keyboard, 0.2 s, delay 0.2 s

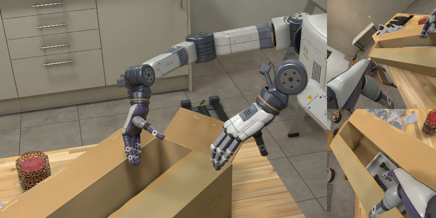R -92 878 1296, 50 48 -72, -72 69 -4, 96, tips 15 -12 123, 21 106 124, 4 106 125, -13 107 122, -28 104 102. L 140 722 1023, 0 100 0, 98 0 20, 96, tips 15 12 123, 21 -106 124, 4 -106 125, -13 -107 122, -28 -104 102. Camera 1183, -2 50 87, 100 5 0

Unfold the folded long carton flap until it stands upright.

R> d7 f14 s6
